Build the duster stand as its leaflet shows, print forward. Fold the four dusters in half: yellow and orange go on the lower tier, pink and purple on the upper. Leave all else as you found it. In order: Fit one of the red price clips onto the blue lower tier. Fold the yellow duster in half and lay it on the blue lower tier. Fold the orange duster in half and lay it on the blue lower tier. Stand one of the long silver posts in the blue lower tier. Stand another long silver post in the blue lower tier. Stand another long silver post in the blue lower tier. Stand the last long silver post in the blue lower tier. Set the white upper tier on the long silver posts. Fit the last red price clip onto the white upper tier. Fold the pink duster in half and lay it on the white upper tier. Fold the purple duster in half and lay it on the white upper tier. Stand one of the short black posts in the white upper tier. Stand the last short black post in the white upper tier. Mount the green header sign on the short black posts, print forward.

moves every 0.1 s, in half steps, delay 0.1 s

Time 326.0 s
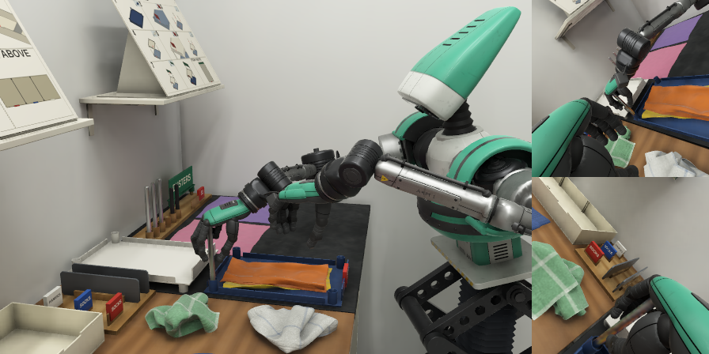C514 R469614528478597494405477479021t514528624i523563625m506566625r490541562l479539556e537583614 L515582483484597520561525425041t515481624i521425625m504425625r487425622l472423610e610564423

Rl500500502
Rl500500502
hold
Rr500500501
R498504501
R496500501501500496500
R496492501502500494500
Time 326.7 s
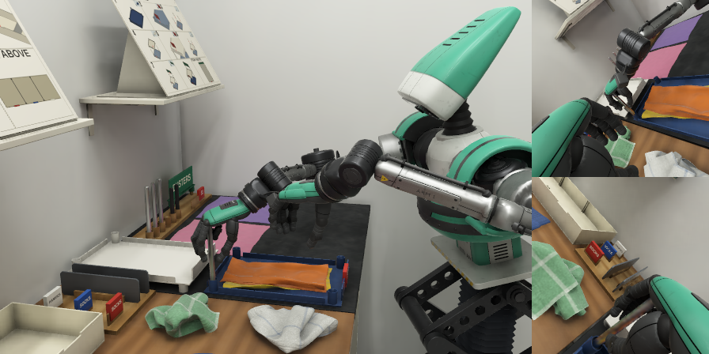C514 R469614528478597494405477479021t515529625i524565626m507565625r490540566l479539560e537583614 L515582483484597520561525425041t515481624i521425625m504425625r487425622l472423610e610564423

R496484501503500490500
R498476501503500490500
R499468502503500488500 L500500500
R499462502503500488500
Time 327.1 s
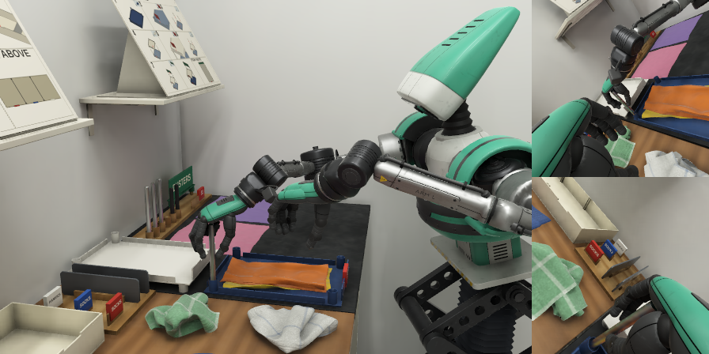C514 R468611528483598496404482479021t515529625i524565626m507565625r490540566l479539560e537581612 L515583483484597520561525425041t515481624i521425625m504425625r487425622l472423610e610564423

R498460501503500488500
R498466501503500488500
R498470499503500490500
R500476500502500492500
